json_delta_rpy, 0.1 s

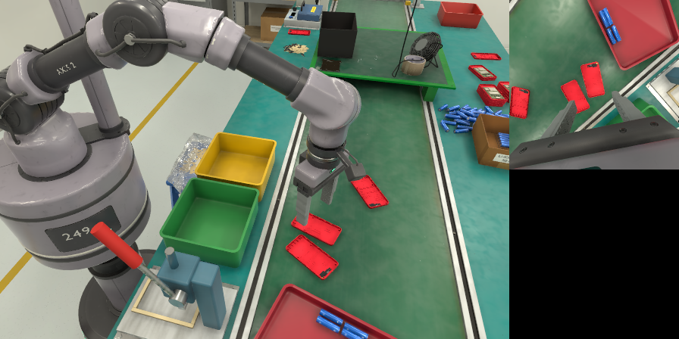R 429 457 180, 0 0 -100, 24 -97 0, 73. Camera 773 115 736, -64 36 -68, 50 87 -1

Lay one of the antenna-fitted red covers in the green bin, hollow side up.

{"arm": {"position": {"x": 0.0, "y": 0.0, "z": -8.5}}}
